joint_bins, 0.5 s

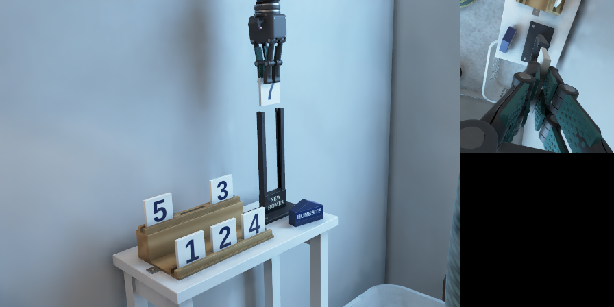R joints 159 30 11 88 -33 -76 109, 735 -421 359, 0 1 -100, 98 -17 0, 7. Torso joints 479. Camera 80 596 459, 60 -77 -24, -80 -60 -5

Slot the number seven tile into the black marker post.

127 130 126 133 127 136 128 1 128
